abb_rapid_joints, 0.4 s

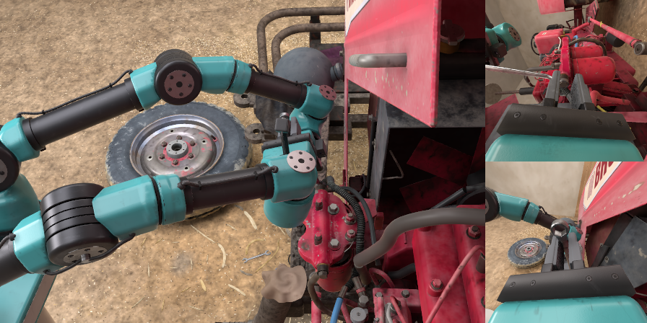R joints -24 64 47 76 66 60, 716 257 1119, -9 100 0, 95 9 29, 12. L joints 23 66 47 65 98 -46, 738 334 888, 9 -100 0, 29 2 -96, 21. Camera 836 -598 1972, -18 65 -74, 98 17 -9
T_ROB_R: MoveAbsJ [-24.0,64.0,47.2,76.5,66.4,60.2], vmax, fine, tool0;
T_ROB_R: g_MoveTo 12.0;
T_ROB_L: MoveAbsJ [23.3,65.5,47.0,64.7,97.7,-46.3], vmax, fine, tool0;
T_ROB_L: g_MoveTo 21.4;

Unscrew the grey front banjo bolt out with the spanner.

T_ROB_R: MoveAbsJ [-24.5,64.5,46.3,76.2,65.9,60.6], vmax, fine, tool0;
T_ROB_R: g_MoveTo 0.2;
